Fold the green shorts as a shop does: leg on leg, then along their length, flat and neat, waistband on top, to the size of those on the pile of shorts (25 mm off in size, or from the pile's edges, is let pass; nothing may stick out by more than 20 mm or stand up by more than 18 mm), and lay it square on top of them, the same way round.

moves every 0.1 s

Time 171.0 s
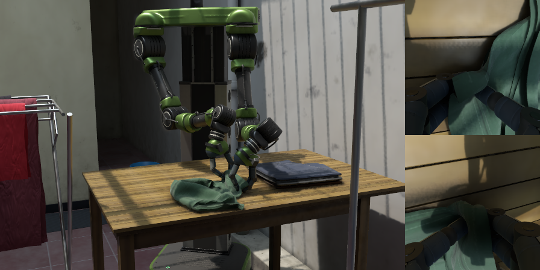C511 R522622693531595494590472533000t500489645i512507647m488505647e469576771 L534626664483598493405482474002t500510644i512490646m488491647e548588758

R499494502 L499489499502499498500
R499491502500499500500 L499484498502499497500
R499490502 L499482498502498497500
R499488502 L499481498502498497500
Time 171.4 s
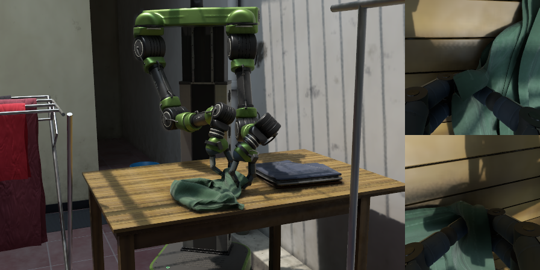C511 R522620693531595494590472534000t500489645i512507647m488505647e469576771 L534622664486599496405485471000t500508644i512491646m488491647e548587756

R498487501499499500500 L499480498503498497500
R498486501499498500500 L498480498503498497500
R498486501 L497480498503498497500
R497484501500498500500 L497480498502498497500
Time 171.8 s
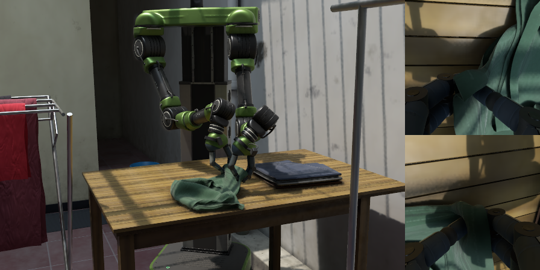C511 R521615693531595494589473536000t500489645i512507647m488505647e469576771 L533615663489599499406489469000t500508644i512491646m488491647e548586752

R496483500500498500500 L496479498502499497500
R495482500500498501500 L495479498502499497500
R495481500499498501500 L495478498502498497500
R494480500500498502500 L494478497502498497500
